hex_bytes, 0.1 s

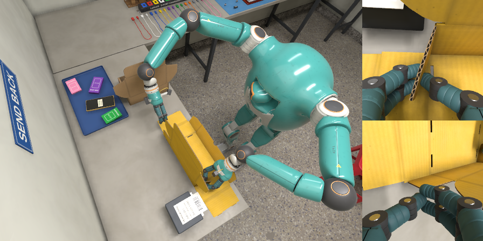R -49 848 466, 28 81 -51, 41 -58 -70, 0, tips 0 -4 144, 12 4 146, -12 4 146. L 152 930 196, -57 76 -31, -48 -1 88, 0, tips 0 4 143, 12 -7 146, -12 -12 147. Base. Camera 956, 4 88 48, 100 -5 0

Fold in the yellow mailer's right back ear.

77282C8938068107FDFFF800800800800800800800800800800800800800800800FF1800800800800800800800800800800800800
